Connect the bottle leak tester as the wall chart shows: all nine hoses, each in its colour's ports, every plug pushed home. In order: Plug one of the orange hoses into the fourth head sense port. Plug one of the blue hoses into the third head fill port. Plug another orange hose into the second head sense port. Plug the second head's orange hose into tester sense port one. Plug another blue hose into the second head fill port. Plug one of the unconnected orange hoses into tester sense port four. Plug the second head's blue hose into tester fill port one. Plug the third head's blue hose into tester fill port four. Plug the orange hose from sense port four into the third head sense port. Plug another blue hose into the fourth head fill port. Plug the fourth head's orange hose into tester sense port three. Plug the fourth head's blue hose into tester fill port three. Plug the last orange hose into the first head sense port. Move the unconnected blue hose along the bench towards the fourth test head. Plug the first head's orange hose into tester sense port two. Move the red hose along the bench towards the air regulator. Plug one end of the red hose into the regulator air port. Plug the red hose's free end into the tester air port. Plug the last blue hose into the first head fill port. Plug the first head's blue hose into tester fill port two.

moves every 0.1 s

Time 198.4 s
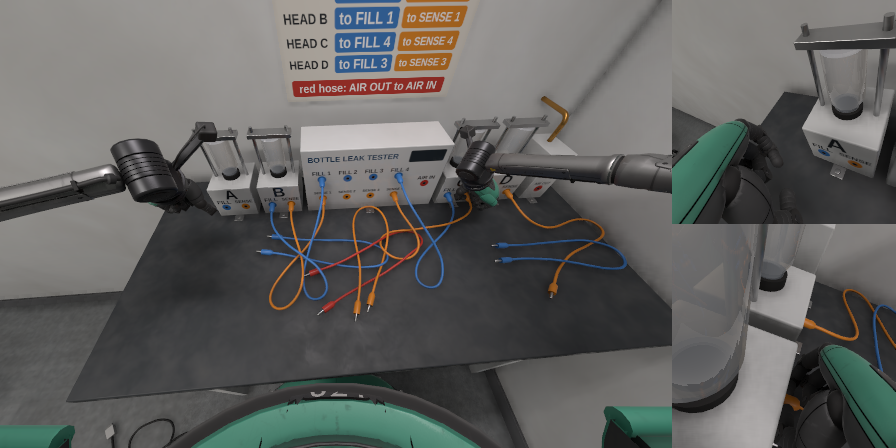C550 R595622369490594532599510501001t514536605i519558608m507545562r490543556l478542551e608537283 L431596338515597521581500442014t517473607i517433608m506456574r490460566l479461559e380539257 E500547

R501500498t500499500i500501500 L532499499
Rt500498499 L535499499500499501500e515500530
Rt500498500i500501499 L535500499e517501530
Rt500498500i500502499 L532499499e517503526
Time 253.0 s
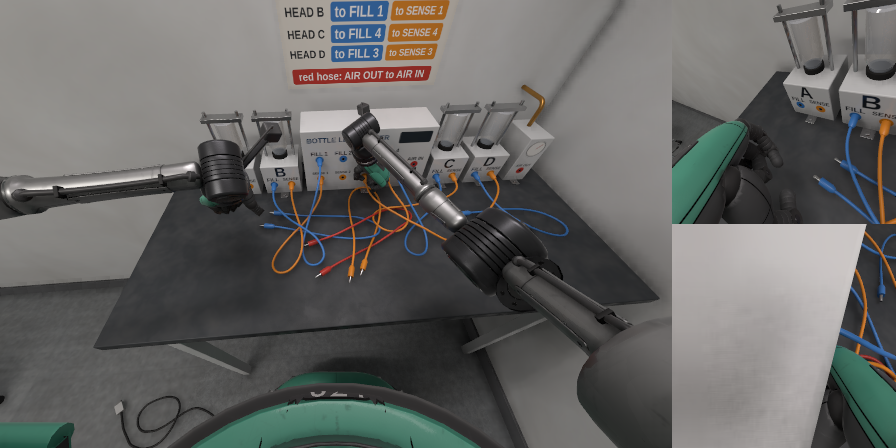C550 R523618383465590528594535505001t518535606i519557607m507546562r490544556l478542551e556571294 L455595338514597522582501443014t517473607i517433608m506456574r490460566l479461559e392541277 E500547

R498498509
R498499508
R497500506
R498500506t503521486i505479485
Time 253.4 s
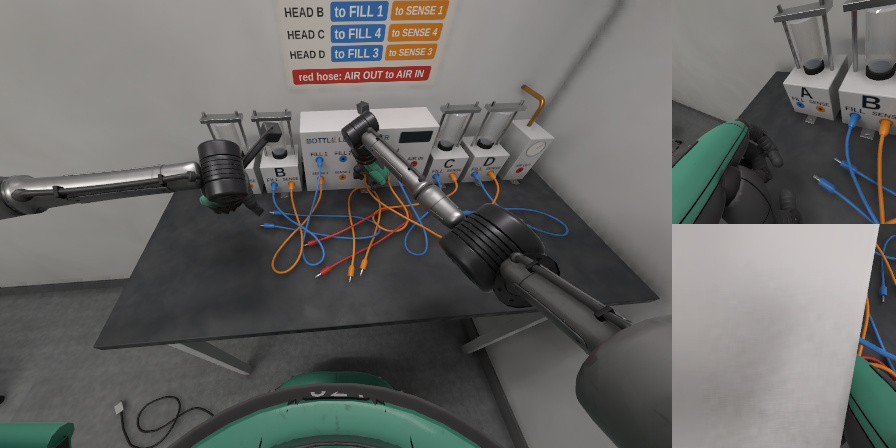C550 R523618384466590528594534505001t517535605i518557607m507546562r490544556l478542551e555570294 L455595338514597522582501443014t517473607i517433608m506456574r490460566l479461559e392541277 E500547

R498499506
R499499504
R500499500
R501500497
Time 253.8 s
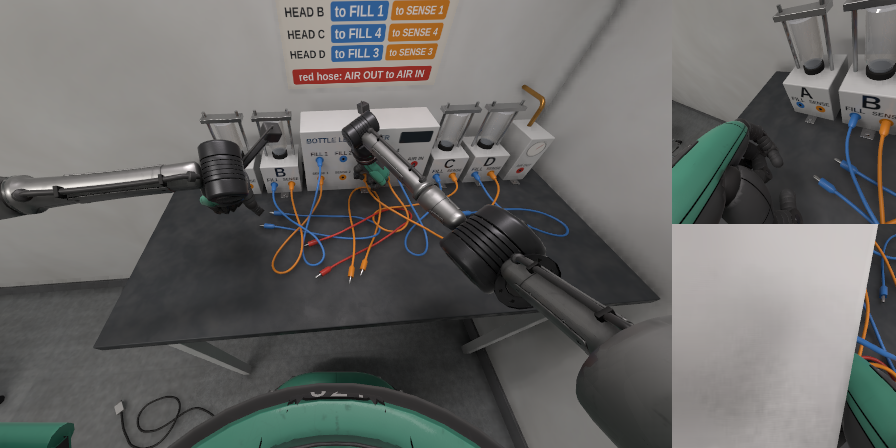C550 R523618384465589529594535505001t517535605i518557608m507546562r490544556l478542551e556571293 L455595338514597521582500443014t517473607i517433608m506456574r490460566l479461559e392541277 E500547

R501500495
Rt503520487i505480485
hold
Rt502521486i505479485
hold
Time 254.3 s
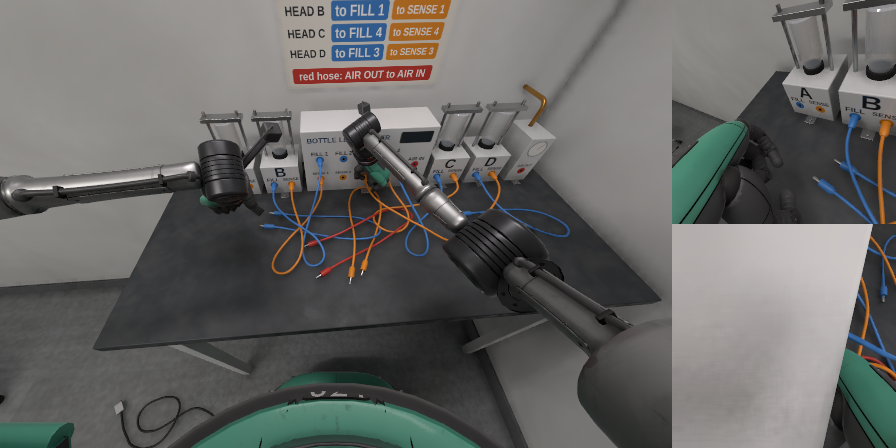C550 R523618382465589529594535506001t518535606i519557608m507546562r490544556l478542551e557572292 L455595337514597521582500443014t517473607i517433608m506456574r490460566l479461559e392541276 E500547

Rt502519489i504482487
Rt501508496i502492496
R501500499t500499500i500499500
Rt500499500i500501500
R500499499t500498499i500501499
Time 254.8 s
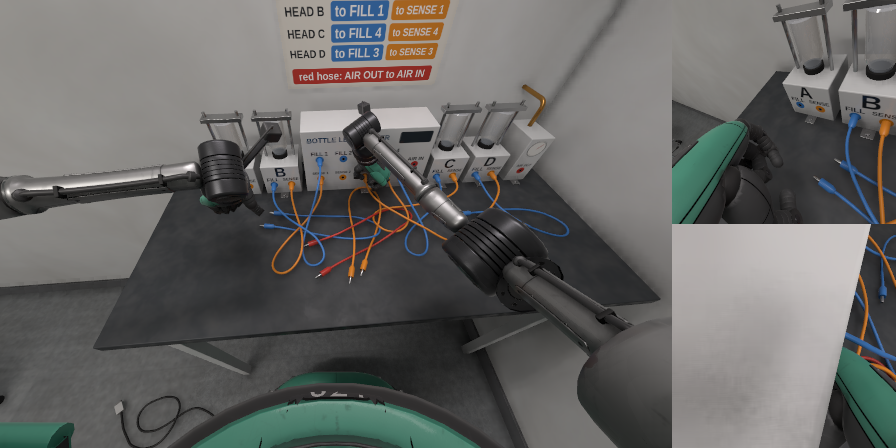C550 R523618383465589528594535506004t519533606i519558609m507546562r490544556l478542551e557571293 L455595337514597521582500443014t517473607i517433608m506456574r490460566l479461559e392541277 E500547

R501494495t500498500i500502499
R503486491t500496500i499504499
R507477488500499500500t499493501i498509499m500499505r500500503l500499501
R512471486500498500500t499496500i499507500m500498507r500499504l501498505e524499499
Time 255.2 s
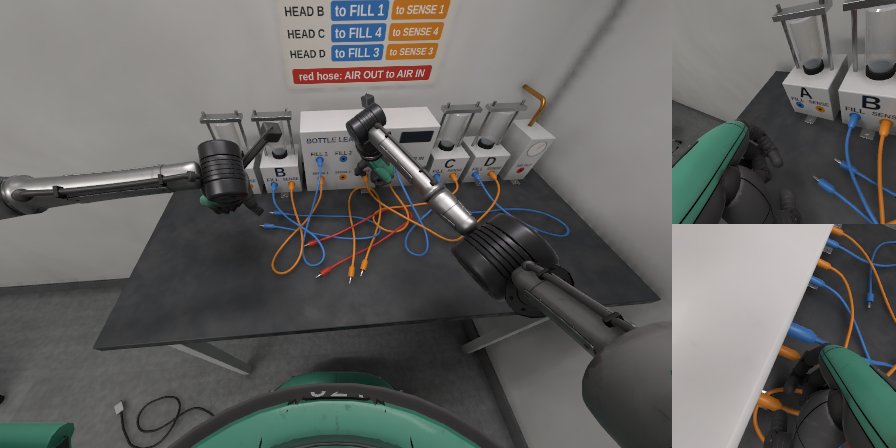C550 R525611379465589528594535507013t518527606i518565607m507545565r490544558l478541551e561573291 L455595337515597521582500443014t517473607i517433608m506456574r490460566l479461559e392541277 E500547

R518466483500491498500m500498507r500497507l501499504e537495498
R526461481501483496500t499500500m500500506r500498504l501499506e545495495
R536458480502475495500i499502501m500500505r500500502e552495489
R544457480503470494500r500500502l500499504e557492484
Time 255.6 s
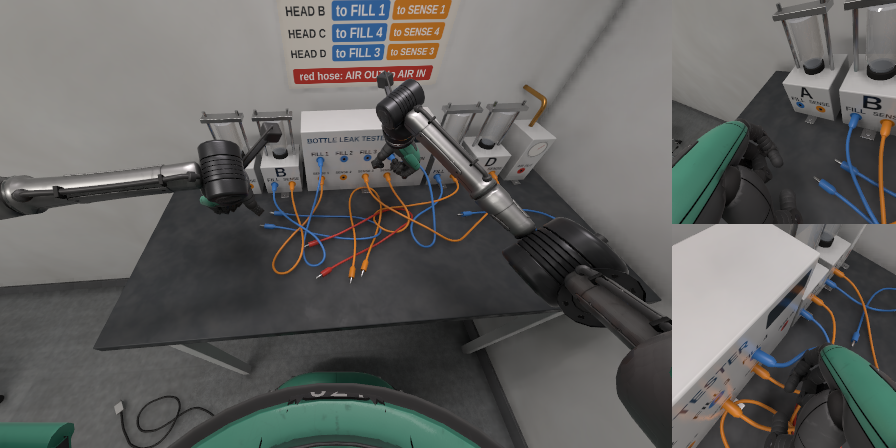C550 R537595370463591520590529533013t517527606i517566608m507544573r490542563l479539558e579572289 L455596337515597521582500443014t517473607i517433608m506456574r490460566l479461559e392541276 E500547

R550461482505467493500l500500502
R552471483505465494500r500500502
R554480486506464495500i500499500r500499501
R556487488506463496500r500499501
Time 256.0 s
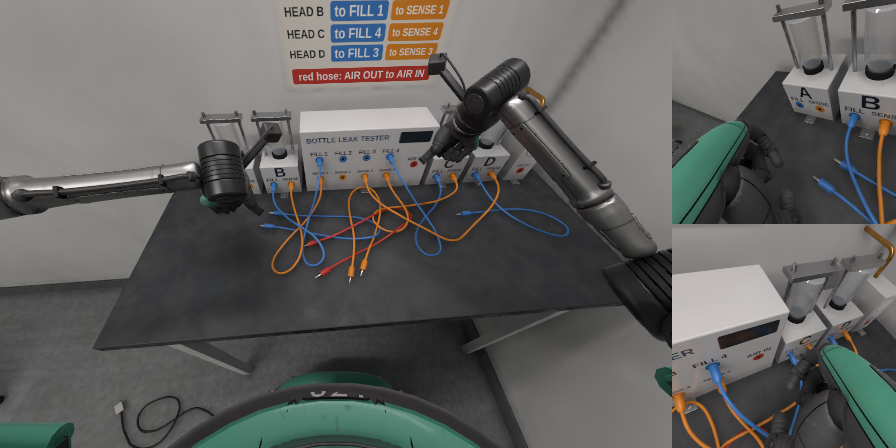C550 R559584363463593509563518576014t517527606i517567608m507544574r490541565l478539560e604568276 L455595337515597521582500443014t517473607i517433608m506456574r490460566l479461559e392541276 E500547

R558496490507464497500r500499501
R559504492508465498500
R558515494508466499500e526491461
R555524496507469500500
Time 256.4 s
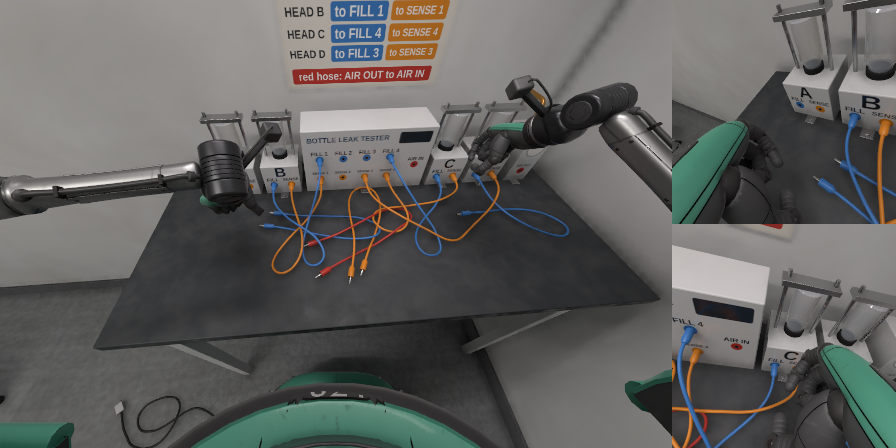C550 R581587360463593500522508597014t517527606i517567608m507544574r490540566l478539560e620562258 L455595338515597521582500443014t517473607i517433608m506456574r490460566l479461559e392541277 E500547

R548531497506474500500
R540535497505478500500
R530536497504484500500
R522535497502491501500
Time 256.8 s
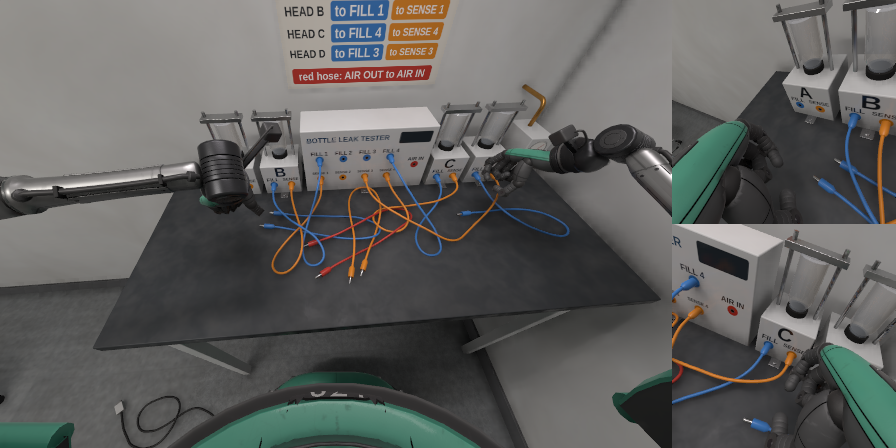C550 R599603358463593495488501599014t517527606i517567608m507544574r490540566l478539560e621564253 L455595337514597521582500443014t517473607i517433608m506456574r490460566l479461559e392541277 E500547

R515531497501496500500
R511526498
R506517498
hold
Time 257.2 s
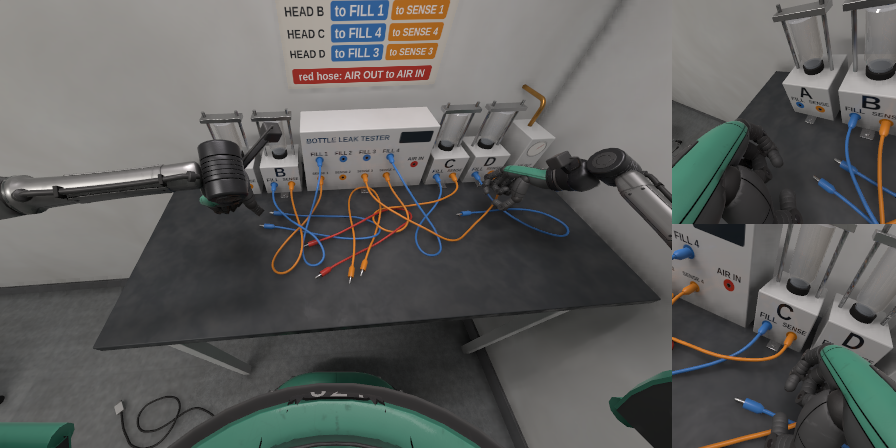C550 R603612357463593495486500599014t517527606i517567608m507544574r490540566l478539560e619568253 L455595337514597521582500443014t517473607i517433608m506456574r490460566l479461559e392541277 E500547

hold
hold
R492505501
R485510502500499500500
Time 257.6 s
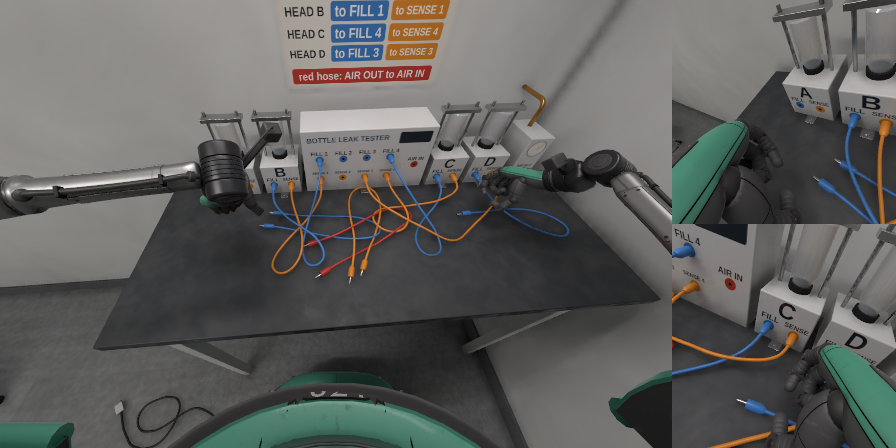C550 R601614358463593495486500599014t517527606i517567608m507544574r490540566l478539560e619568253 L455595338514597521582500443014t517473607i517433608m506456574r490460566l479461559e392541277 E500547

R484516502
R487520501
R490522500
R493521500
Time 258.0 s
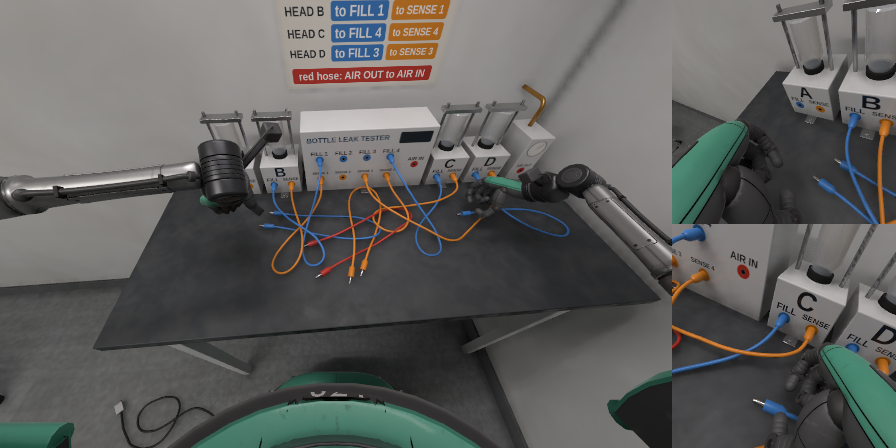C550 R596622358463593494485500599014t517527606i517567608m507544574r490540566l478539560e616572253 L455595337514597521582500443014t517473607i517433608m506456574r490460566l479461559e392541277 E500547

R496519501500500500500
R497517501
R498513500
R499510500
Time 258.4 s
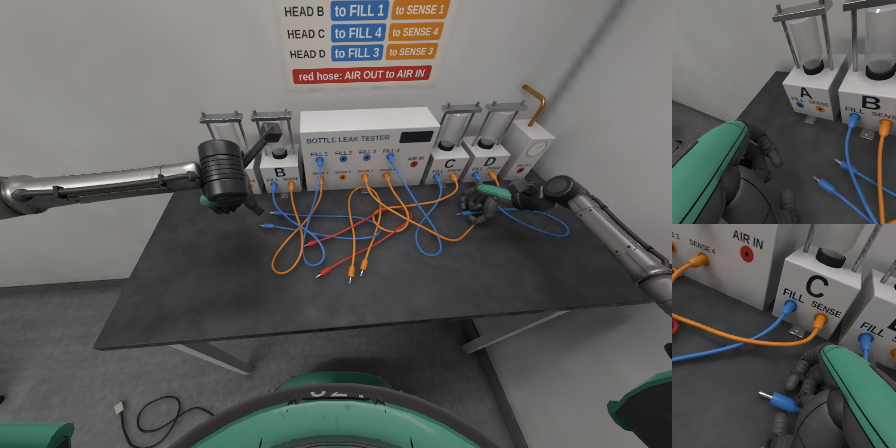C550 R595628358463593494485500599014t517527606i517567608m507544574r490540566l478539560e614575254 L455595337514597521582500443014t517473607i517433608m506456574r490460566l479461559e392541277 E500547

R499506499
R499504499
hold
hold
Rt500501500
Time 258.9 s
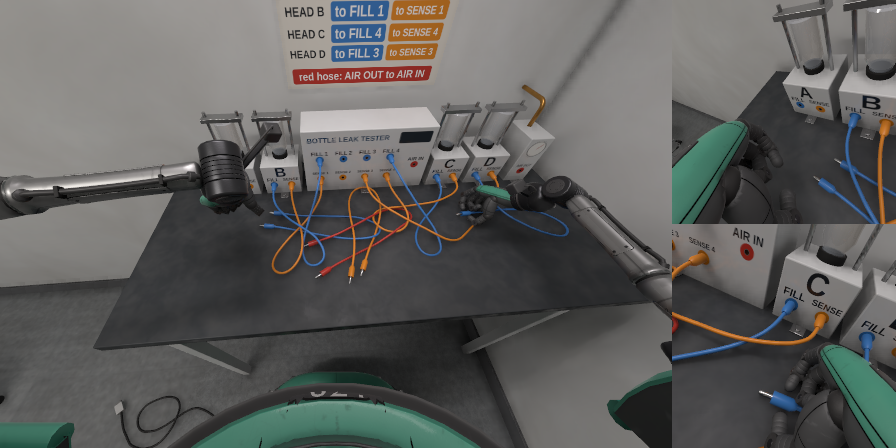C550 R595629359463593494485500599014t517526606i517567608m507544574r490540566l478539560e614575255 L455595338514597521582500443014t517473607i517433608m506456574r490460566l479461559e392541277 E500547

Rt500505500i501494500
hold
Ri501494500
Rt500500499i501494500
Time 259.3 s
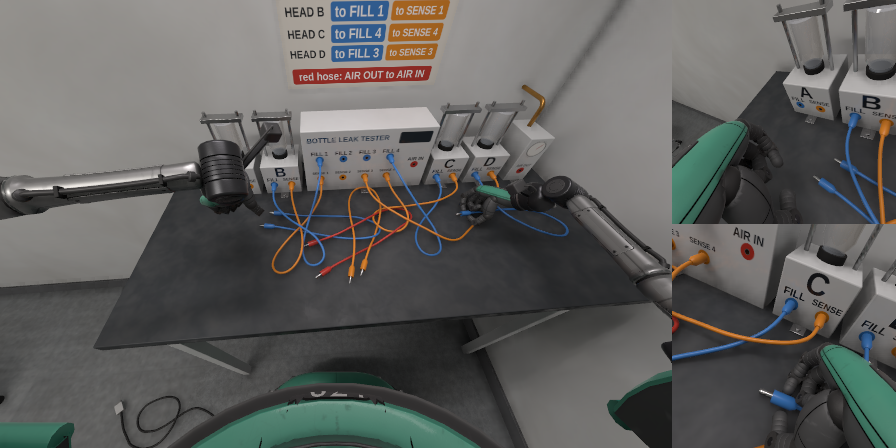C550 R595629359463593494485500599010t517528607i518562608m507544574r490540566l478539560e614575255 L455595338514597521582500443014t517473607i517433608m506456574r490460566l479461559e392541277 E500547

Ri501494500
Rt500499500i501494500
Ri500494499
Ri500495499
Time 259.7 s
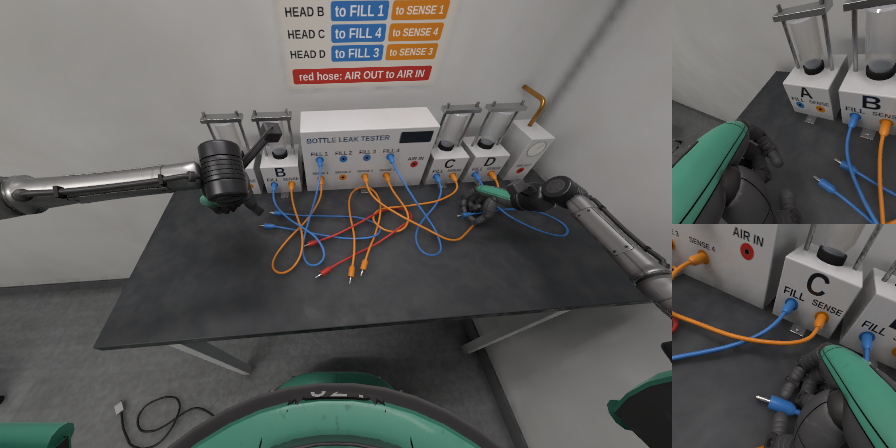C550 R595629359463593494485500599007t518527606i519554608m507544574r490540566l478539560e614575255 L455595338514597521582500443014t517473607i517433608m506456574r490460566l479461559e392541277 E500547

Rt500505499i501496498
Rt501515495i503488492m500500497r500500498l501500498
Rt502523489i504481485r500500497
Rt502525486i505478482m500500497r500500497l501500497
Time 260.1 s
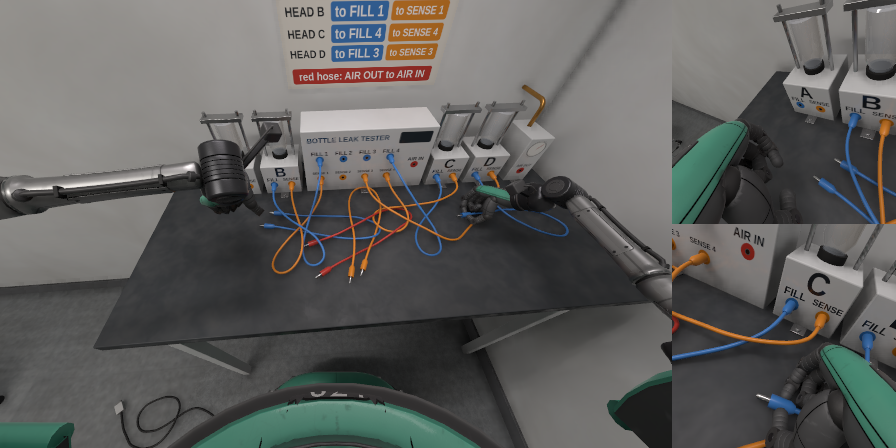C550 R595629359463593494485500599003t518531607i519553608m507544572r490540565l479539558e614575255 L455595338514597521582500443014t517473607i517433608m506456574r490460566l479461559e392541277 E500547

Ri506477481m500500497r500500497
Rt502524485m500500497r500500497l501500497
R500504500i506476481m500500497r500500497
hold
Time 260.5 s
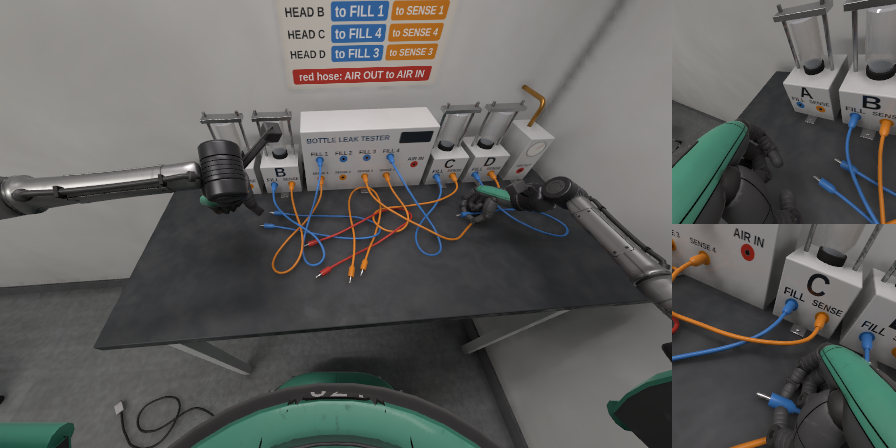C550 R595629359463593495485500599001t519532607i519554609m507544568r490540560l479539555e614575255 L455595338514597521582500443014t517473607i517433608m506456574r490460566l479461559e392541277 E500547

Rt502524484i506475480m500500497r500501497l500500498
R499500500
R498491500m500500497r500501498l500501498
R494480501
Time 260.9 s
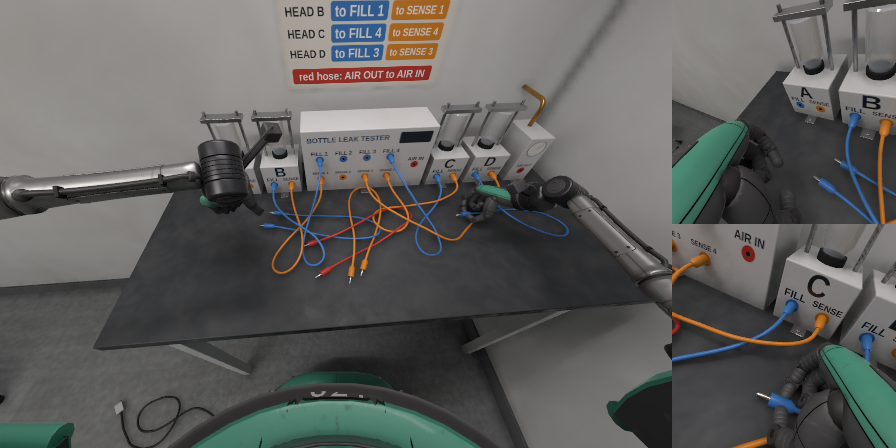C550 R594628358463593494485500599001t519533607i519554610m507544565r490541558l479540553e614575254 L455595337514597521582500443014t517473607i517433608m506456574r490460566l479461559e392541277 E500547

R490469501500501500500t502524483i506474478m500501498r500501499l500501499
R483463500499507500500
R475460499497517499500
R467462499494524499500r499501499l500501499
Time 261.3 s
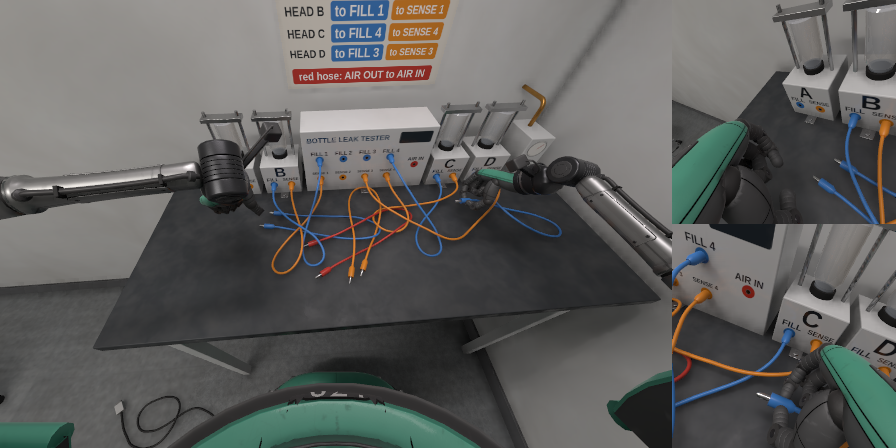C550 R587613359464593497497502600001t518533608i519554610m507545563r490541557l479541552e618570252 L455595337514597521582500443014t517473607i517433608m506456574r490460566l479461559e392541277 E500547

R462466499493528500500
R460471500493530500500
R459477501493531501500
R459482501493531502500
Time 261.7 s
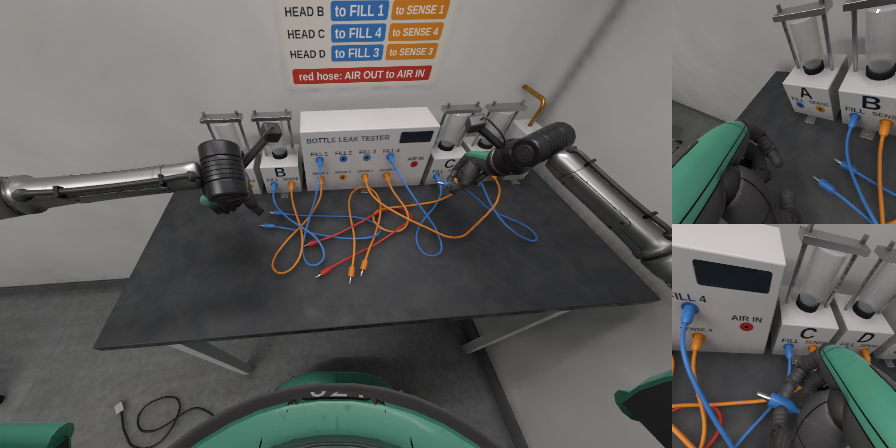C550 R571601359464593503539512591001t518533608i519554610m507545563r490542556l478542551e615571259 L455595337514597521582500443014t517473607i517433608m506456574r490460566l479461559e392541277 E500547

R458486501494531502500
R457490501494531502500
R456494502493530503500
R456499503493530504500e455506535
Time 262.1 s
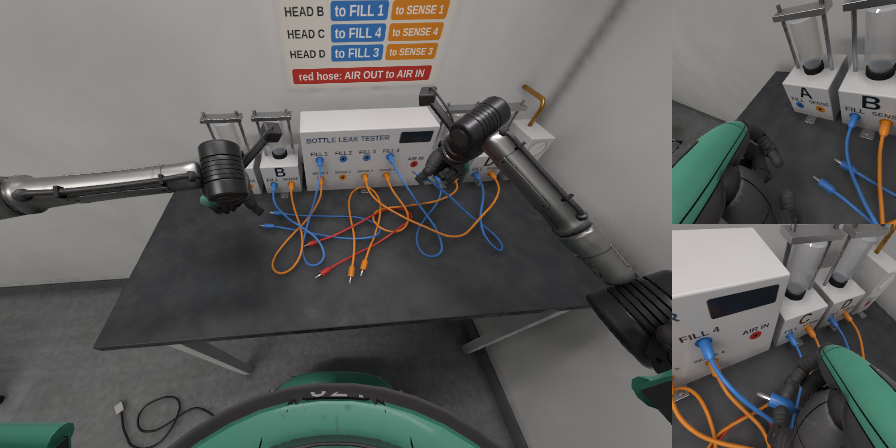C550 R553596360464592512574521563001t518533608i519554610m507545563r490542556l478542551e600576273 L455595337514597521582501443014t517473607i517433608m506456574r490460566l479461559e392541277 E500547

R456503504494529505500
R459506506495527505500
R463508507496525504500
R468509508497522504500
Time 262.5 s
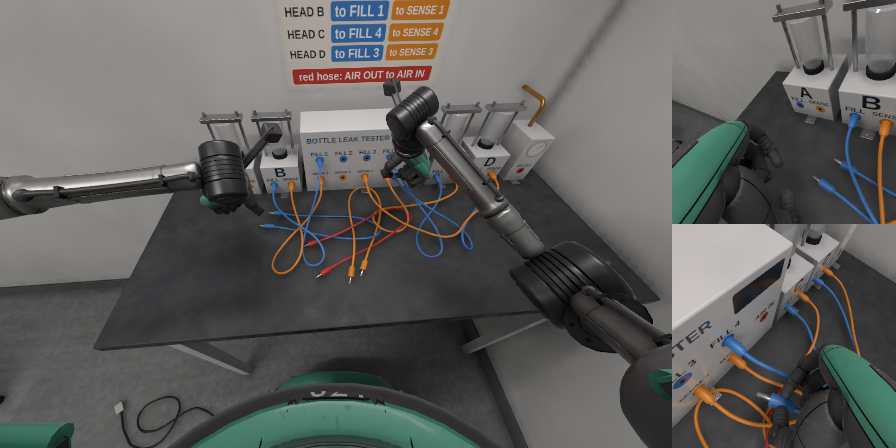C550 R536598362464591520591530527001t518533608i519554610m507545563r490542556l478542551e580578284 L455595337514597521582500443014t517473607i517433608m506456574r490460566l479461559e392541277 E500547

R473511509498519504500
R480510511499514503500e476495510
R486509513500508502500e487489511
R492506511500503501500e494489508
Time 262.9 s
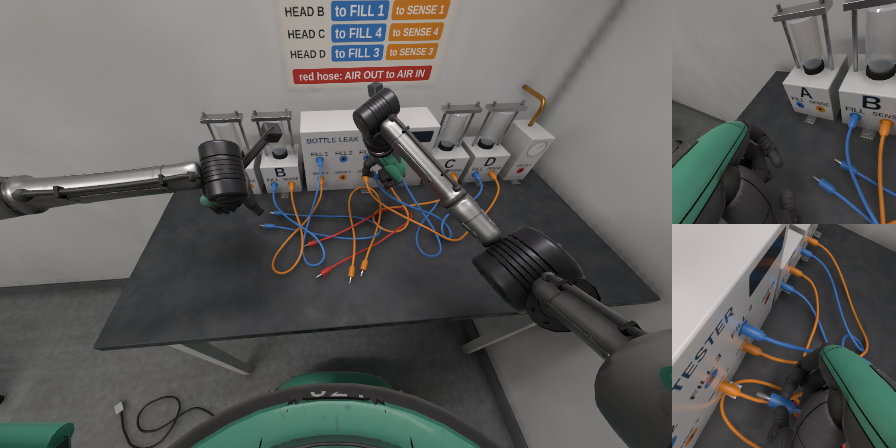C550 R527602367465590526594534507001t518533608i519554610m507545563r490542556l478542551e569576289 L455595337514597521582500443014t517473607i517433608m506456574r490460566l479461559e392541277 E500547

R497502505e498494504
R500500501
hold
hold
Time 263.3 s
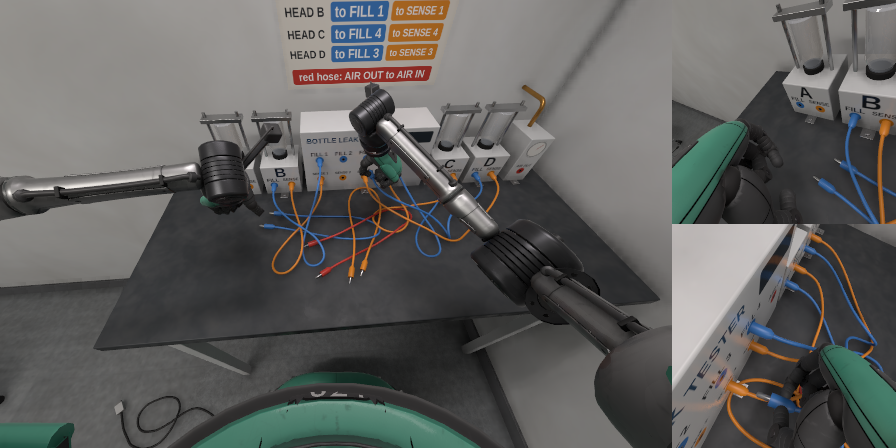C550 R526603369465590526594535506001t518533608i519554610m507545563r490542556l478542551e568574290 L455596338514597521582500443014t517473607i517433608m506456574r490460566l479461559e392541277 E500547

hold
hold
hold
R498498506502502500500e500494504
R497497513503503500500e499488508
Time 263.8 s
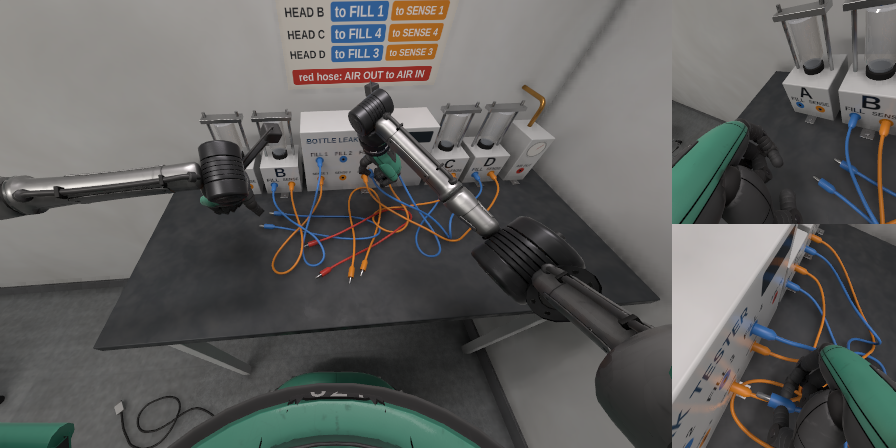C550 R525602371465590528594534505001t518533608i519554610m507545563r490542556l478542551e568573291 L455595338514597521582500443014t517473607i517433608m506456574r490460566l479461559e392541277 E500547

R498496515504503500500e500486509
R498496514504502501500e501487507
R499497512e498490506
R499499510e495493505
